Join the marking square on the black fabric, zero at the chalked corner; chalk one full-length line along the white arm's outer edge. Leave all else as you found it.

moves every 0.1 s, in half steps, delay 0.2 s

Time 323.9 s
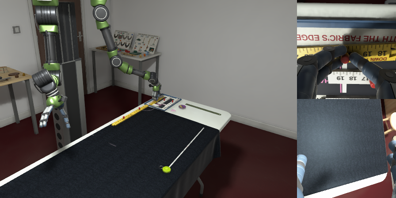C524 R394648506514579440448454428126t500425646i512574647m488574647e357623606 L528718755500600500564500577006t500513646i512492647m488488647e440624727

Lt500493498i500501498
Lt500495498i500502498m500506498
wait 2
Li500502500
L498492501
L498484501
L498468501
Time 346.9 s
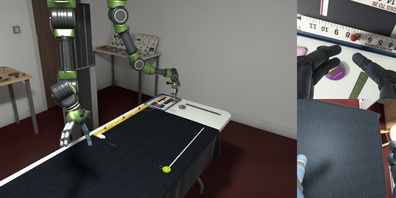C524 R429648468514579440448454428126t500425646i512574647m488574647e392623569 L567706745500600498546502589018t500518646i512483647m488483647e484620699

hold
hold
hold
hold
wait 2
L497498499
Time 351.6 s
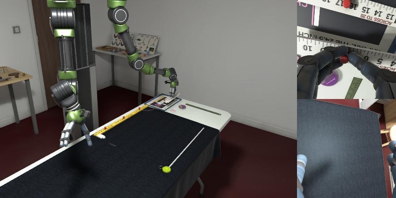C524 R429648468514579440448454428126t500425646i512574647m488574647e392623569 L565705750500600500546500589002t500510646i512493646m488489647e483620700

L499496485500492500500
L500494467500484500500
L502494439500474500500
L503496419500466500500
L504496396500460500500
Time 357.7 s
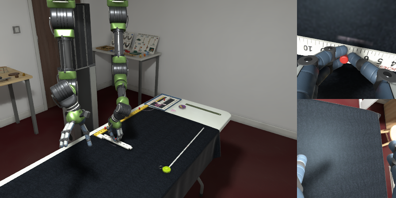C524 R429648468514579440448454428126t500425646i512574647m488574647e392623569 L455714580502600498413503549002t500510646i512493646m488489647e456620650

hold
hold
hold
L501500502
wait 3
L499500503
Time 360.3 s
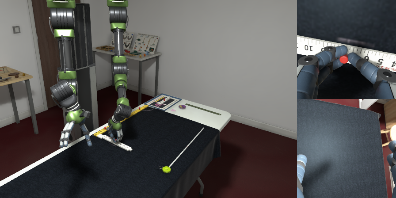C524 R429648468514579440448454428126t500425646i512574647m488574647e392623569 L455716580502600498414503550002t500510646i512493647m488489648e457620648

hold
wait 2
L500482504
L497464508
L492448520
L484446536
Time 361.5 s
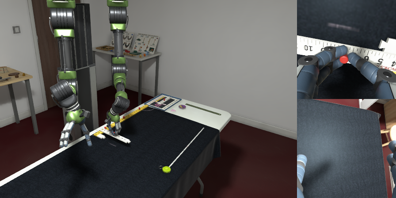C524 R429648468514579440448454428126t500425646i512574647m488574647e392623569 L451707589502600497414503550002t500510646i512493647m488489648e454624662

hold
hold
hold
L508510480499500498500
L519520456
L527528436498500496500
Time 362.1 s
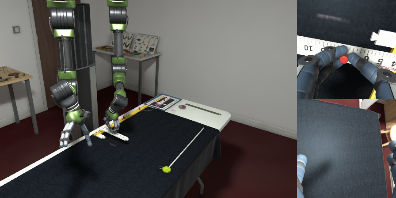C524 R429648468514579440448454428126t500425646i512574647m488574647e392623569 L449707594502600498414503550002t500510646i512493647m488489648e453626668

L528532433
L522530445
L515524462
L509514482
hold
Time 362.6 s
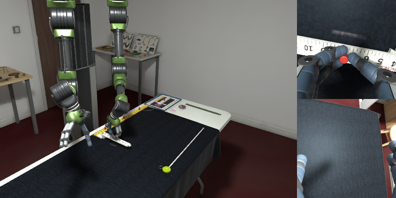C524 R429648468514579440448454428126t500425646i512574647m488574647e392623569 L454713583504600497414504550002t500510646i512493647m488489648e455622654

hold
L501500502
hold
hold
hold
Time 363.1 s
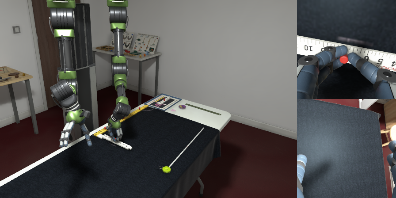C524 R429648468514579440448454428126t500425646i512574647m488574647e392623569 L455715580504600497414505550002t500510646i512493647m488489648e456620650

L498500501
L500502500502500499500
L499504498
L499504498
L500502500
L504502503
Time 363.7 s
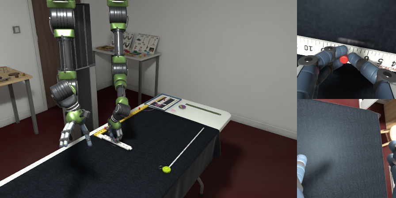C524 R429648468514579440448454428126t500425646i512574647m488574647e392623569 L455715580504600498414505550002t500510646i512493647m488489648e456620649

L503502505
L501500506
L496500506
L495500504
L496500502
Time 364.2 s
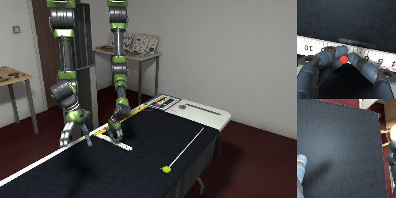C524 R429648468514579440448454428126t500425646i512574647m488574647e392623569 L455716580504600498414504550002t500510646i512493647m488489648e456620648

L499500498
hold
L501500502
hold
hold
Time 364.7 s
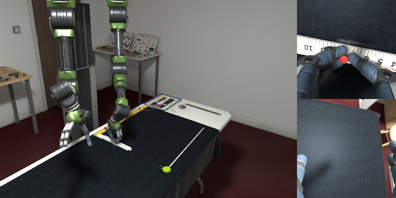C524 R429648468514579440448454428126t500425646i512574647m488574647e392623569 L455716579504600498414504550002t500510646i512493647m488489648e456619647

hold
L501502502
L501504502
L501506502
L499506503
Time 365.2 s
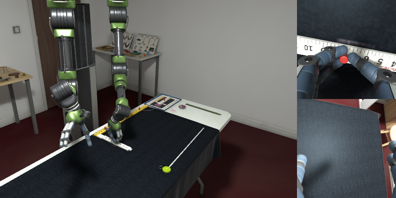C524 R429648468514579440448454428126t500425646i512574647m488574647e392623569 L455717580504600498414505550002t500510646i512493647m488489648e456619647

L499502503
Lt500496498m500507497
L499498503t500499500i500501500m500502499
Lt500501500i500499500m500499500
Lt500502500i500497500m500498500
Lt500503500i500496500m500497500
Lt500505500i500495500m500496500
Lt500508500i500492500m500494499
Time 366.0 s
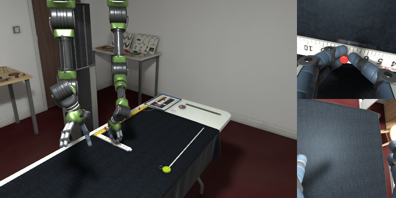C524 R429648468514579440448454428126t500425646i512574647m488574647e392623569 L455718580504600498414505550005t500512646i512492647m488487648e456619647

Lt500507500m500497499
Lt500505499m500499499
hold
Lt500501500m500501500
L501492502t500498500
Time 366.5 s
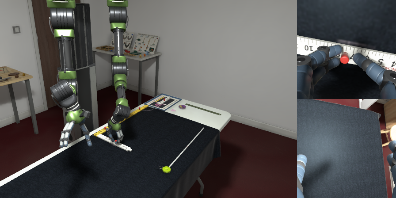C524 R429648468514579440448454428126t500425646i512574647m488574647e392623569 L455718580504600498414505550020t500520645i512484646m488482647e456619647

L501482502
L499466503t500498500
L500452504
L499442503
L499440503
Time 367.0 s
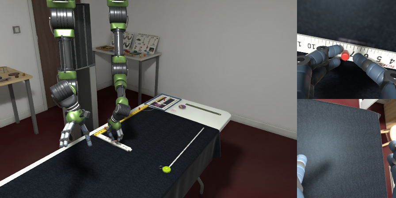C524 R429648468514579440448454428126t500425646i512574647m488574647e392623569 L455713580504600498414505550018t500519645i512483647m488483647e456620650

L499454503
hold
hold
hold
hold
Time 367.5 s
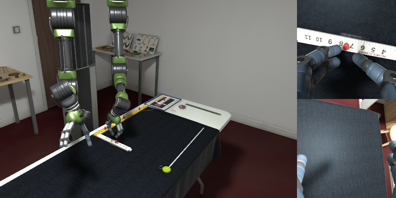C524 R429648468514579440448454428126t500425646i512574647m488574647e392623569 L455705580504600498414505550018t500518645i512483647m488483647e455622653

L522496496495502498500
L546494489488504497500
L576490484482504495500
L600488481478506495500
L618484482476508492500
L631482486475510490500
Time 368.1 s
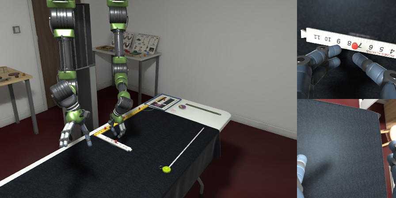C524 R429648468514579440448454428126t500425646i512574647m488574647e392623569 L461705578505600493415508551018t500518645i512483647m488483647e457622654

L636480493474510488500
L640478500473512486500
L640476511477512484500
L642474519479512484500
L640474529481512483500
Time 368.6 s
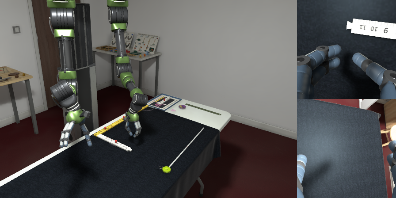C524 R429648468514579440448454428126t500425646i512574647m488574647e392623569 L487701575510596475419523554018t500518645i512483647m488483647e463622656

L637474537482514482500
L634474545486514480500
L631474553488514479500
L628474563490514478500
L624474569492514479500
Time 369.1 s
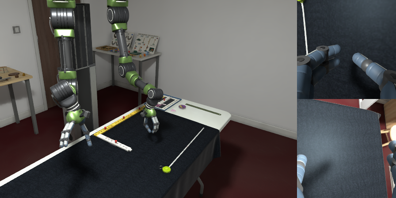C524 R429648468514579440448454428126t500425646i512574647m488574647e392623569 L519695581519590460429540558018t500518645i512483647m488483647e470622661

L619474578494514478500
L614472585497514479500
L608474592499514480500
L603474599500514482500
L596476605502514481500
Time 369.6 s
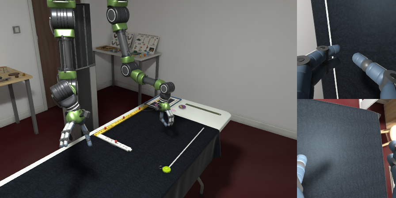C524 R429648468514579440448454428126t500425646i512574647m488574647e392623569 L544690596526584453442553562018t500518645i512483647m488483647e474623667

L591478612505514482500
L583478618507514483500
L576478621510514484500
L569478627511514486500
L560480622512514488500
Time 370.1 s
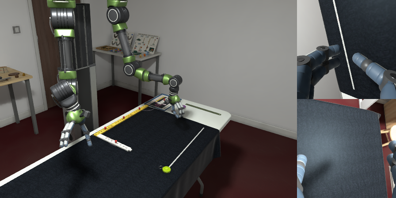C524 R429648468514579440448454428126t500425646i512574647m488574647e392623569 L561686615531582452454557568018t500518645i512483647m488483647e476623671

L540486589509510491500
L520492550
L507496519
hold
hold
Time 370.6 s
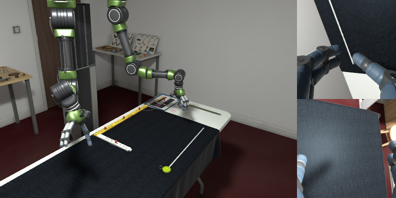C524 R429648468514579440448454428126t500425646i512574647m488574647e392623569 L572683636533583454465556575018t500518645i512483647m488483647e478623676

hold
L513494545505504497500
L525488590511508495500
L533484624514512493500
L530484637515512495500
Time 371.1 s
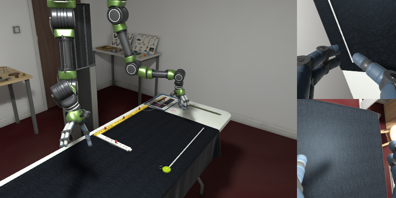C524 R429648468514579440448454428126t500425646i512574647m488574647e392623569 L574682640533583455466554577018t500518645i512483647m488483647e479623677

L523484642518512496500
L517484643518512496500
L511484643519512498500
L502484643520512499500
L496484644521510501500
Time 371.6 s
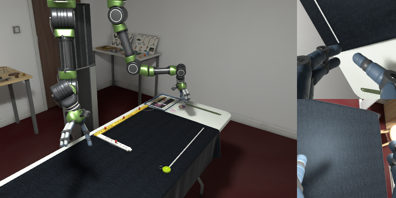C524 R429648468514579440448454428126t500425646i512574647m488574647e392623569 L579679668532587462475547585018t500518645i512483647m488483647e479623683

L488484643521510503500
L481486642522508505500
L474484641521508508500
L467484640521508508500
L462484638520508510500
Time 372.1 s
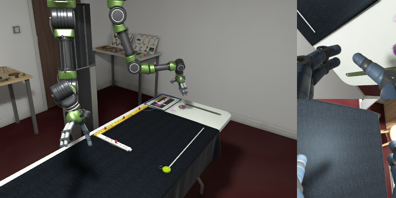C524 R429648468514579440448454428126t500425646i512574647m488574647e392623569 L578677694528591471481535592018t500518645i512483647m488483647e479623687

L454484635521508512500
L449482635521506512500
L443482631520506515500
L437482628518506516500
L431480624518506518500
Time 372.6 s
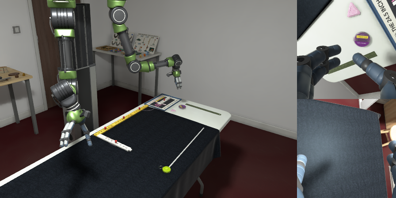C524 R429648468514579440448454428126t500425646i512574647m488574647e392623569 L569674722520596483484521597018t500518645i512483647m488483647e478623693

L429480620518504518500
L428480610518502518500
L433482596515502517500
L441486577511502515500
L452488558508502512500
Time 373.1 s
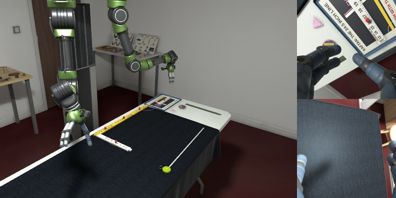C524 R429648468514579440448454428126t500425646i512574647m488574647e392623569 L555670748508600494486507599018t500518645i512483647m488483647e476623697

L469492537
hold
hold
hold
hold
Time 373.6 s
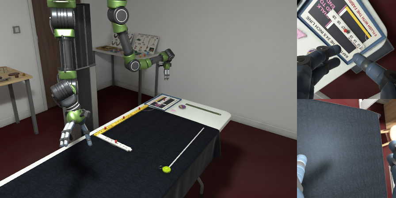C524 R429648468514579440448454428126t500425646i512574647m488574647e392623569 L547668759500600499487501599018t500518645i512483647m488483647e475623699

hold
hold
L497500499
hold
hold
L497498499
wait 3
R498502501 L498502501
R498510501e500512500 L498512501e500512500
R498524501e500526500 L498524501e500526500
R498540501e500542500 L498540501e500542500
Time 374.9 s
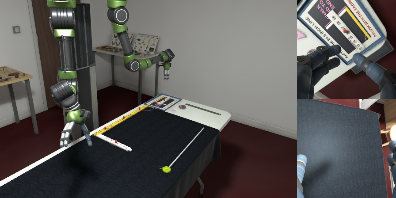C524 R429648468514579440448454428126t500425646i512574647m488574647e392623569 L546668759500600499487501599018t500518645i512483647m488483647e474623699

R498554501e500550500 L498552501e500550500
R498564501e499554503 L498562501e499554498
R498564501e499554503 L498564501e499554498
R498556501e500554500 L498558501e499554498
R498552501e500554500 L498554501e500554500
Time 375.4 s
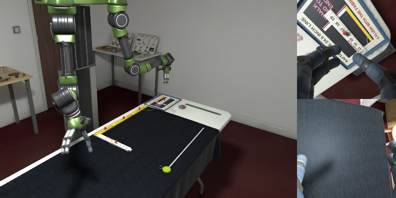C524 R430658468514579440448454428126t500425646i512574647m488574647e392631569 L546678759500600499487501599018t500518645i512483647m488483647e474631699

R498552501e500554500 L498552501e500554500
R498554501e500554500 L498554501e500554500
R498554501e500554500 L498554501e500554500
R498554501e500554500 L498554501e500554500
R498552501e500554500 L497552499e500554500
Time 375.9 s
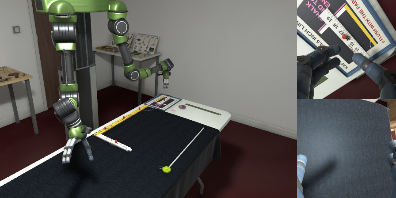C524 R430671468514579440448454428126t500425646i512574647m488574647e392644569 L546691759500600499487501599018t500518645i512483647m488483647e474644699

R498554501e500554500 L497552499e500554500
R498552501e499554498 L497550499e500554500
R498552501e501554497 L498550501e500554500
R498550501e501554497 L498550501e502554499
R498544501e500554496 L498544501e502554499
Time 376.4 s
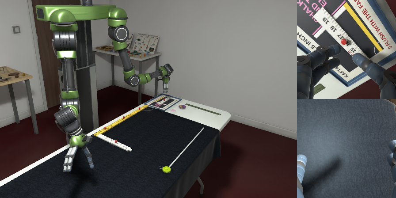C524 R430682468514579440448454428126t500425646i512574647m488574647e392655569 L546701759500600499487501599018t500518645i512483647m488483647e474655699

R498532501e500546496 L498534501e503546501
R497518499
hold
hold
hold
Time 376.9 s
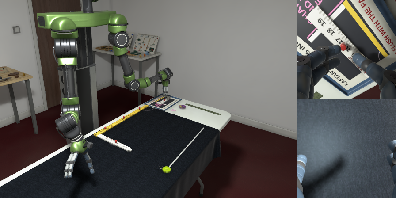C524 R430688468514579440448454428126t500425646i512574647m488574647e392663569 L546708759500600499487501599018t500518645i512483647m488483647e474663699

hold
L479466499
L461432497
L444404494
L441402493
L457428494
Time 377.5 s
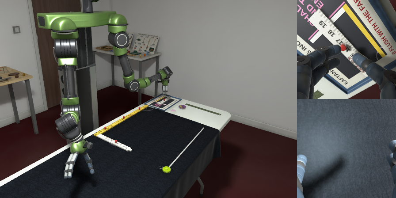C524 R430688468514579440448454428126t500425646i512574647m488574647e392663569 L543702759500600499487501599018t500518645i512483647m488483647e472664698

L476460496
hold
hold
hold
hold
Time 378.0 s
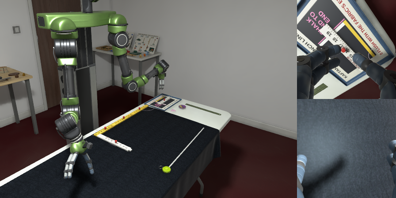C524 R429688468514579440448454428126t500425646i512574647m488574647e392663569 L536691757500600499487501599018t500518645i512483647m488483647e470664697

L514544502
L533586504
L546622504503500501500
L551628505
L537606502
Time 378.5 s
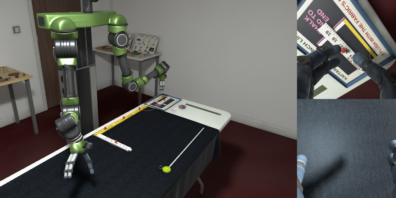C524 R429688468514579440448454428126t500425646i512574647m488574647e392663569 L540698758500600499487501599018t500518645i512483647m488483647e471664698

L519576502
L505548502
L500530500
L498518501
L498510501
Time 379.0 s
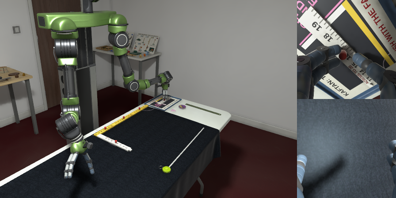C524 R430688468514579440448454428126t500425646i512574647m488574647e392663569 L545716759499600500487500599018t500518645i512483647m488483647e473664698

hold
hold
hold
Lt500496500i500505500m500506500
hold
Lt500496500i500505500m500506500
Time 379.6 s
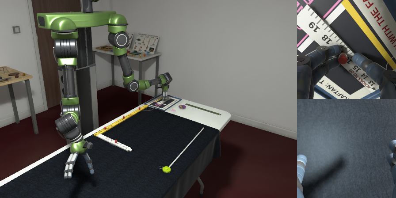C524 R429688468514579440448454428126t500425646i512574647m488574647e392663569 L545718759500600501487499599018t500518645i512483647m488483647e473664698

Lt500496500i500505500m500506499
Lt500496500i500505500m500506499
Lt500501500i500505500m500501500
Li500505500
Lt500497499i500501499m500503499
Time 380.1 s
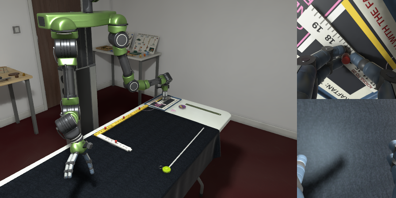C524 R429688468514579440448454428126t500425646i512574647m488574647e392663569 L545718759500600501487499599006t500514646i512491647m488489647e473664698

Lt500493498i500502498m500506498
hold
hold
hold
hold
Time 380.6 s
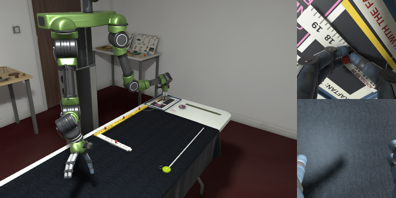C524 R429688468514579440448454428126t500425646i512574647m488574647e392663569 L545718759500600501487499599003t500513645i512495645m488490647e473664698

hold
L500496500
L499490498
L497478499
L498462501i500501500m500507497
L498446501
L498432501
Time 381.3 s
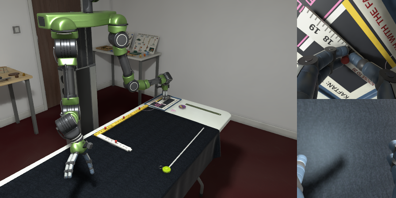C524 R430688468514579440448454428126t500425646i512574647m488574647e392663569 L545716758500600501487499599003t500512645i512495645m488489647e473664698

L498438501
L498458501
hold
hold
hold
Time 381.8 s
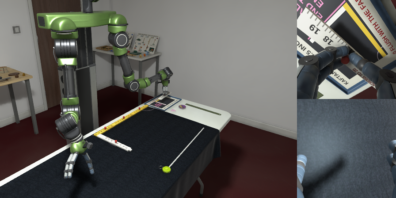C524 R429688468514579440448454428126t500425646i512574647m488574647e392663569 L545706758500600501487499599003t500512645i512495645m488490647e474663698

hold
L514498482500492500500
L529496464500486500500
L548496437499478498500
L561496420499472498500
L568498401499468498500
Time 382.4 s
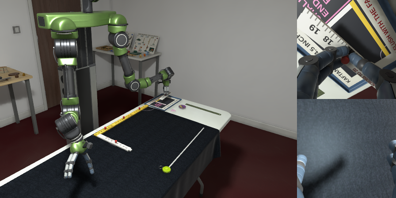C524 R429688468514579440448454428126t500425646i512574647m488574647e392663569 L548705755500600501482499598003t500512645i512495645m488490647e475663698

L570498387500468500500
L566498378500468500500
L561498373499470498500
L555498370500476496500
L547496367500482491500
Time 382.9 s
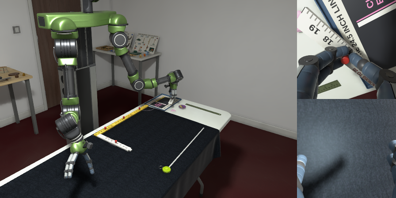C524 R430688468514579440448454428126t500425646i512574647m488574647e392663569 L564705731500600501459499591002t500512645i512495645m488490647e487659694

L539492364500490482500
L532486363501496473500
L522482361498500468500
L515482360494502465500
L509482361490502465500
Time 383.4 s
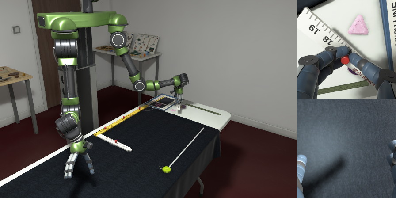C524 R430688468514579440448454428126t500425646i512574647m488574647e392663569 L572704706511599503452503588002t500512645i512495645m488490647e490659687

L504482361486500467500
L495482360483498468500
L489484361479494470500
L483484362474492473500
L478486362470488474500
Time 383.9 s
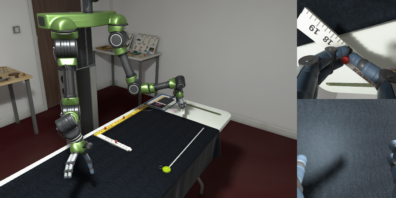C524 R429688468514579440448454428126t500425646i512574647m488574647e392663569 L575701677534594496455520587002t500512645i512495645m488490647e481662680

L473486364466486479500
R499498503 L465486366463482482500
L459486367461480488500
L453488369458478491500
L449492374457476498500
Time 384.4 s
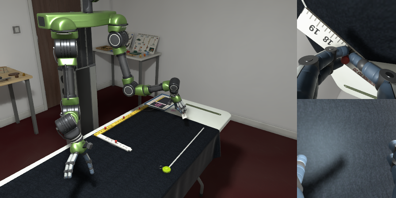C524 R429688468514579440448454428126t500425646i512574647m488574647e392663569 L570697646552583480451548573002t500512645i512495645m488490647e473664676

L447494379457472503500
L442496384460472510500
L438498388463470515500t500497499i500502499
L436498393467470520500
L433500397469470524500
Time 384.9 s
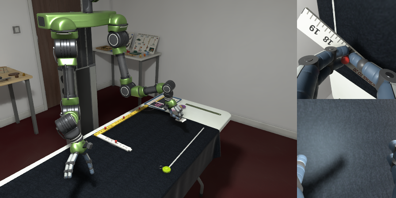C524 R429688468514579440448454428126t500425646i512574647m488574647e392663569 L561696622556577469440563550002t500512645i512495645m488490647e469665674

L429502398474470528500
L424506401478470533500
L421506405481472535500
L418508406487472537500
L414512408493474541500
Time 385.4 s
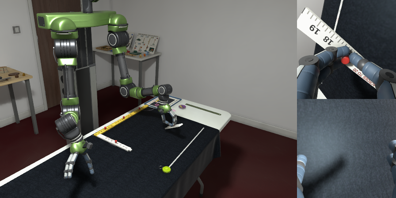C524 R429688468514579440448454428126t500425646i512574647m488574647e392663569 L547697601549580466422558522002t500512645i512496645m488490647e469664670

L410512408497474541500
L405514412503476543500
L400514415509478542500
L397518418515482541500
L394520422523484540500
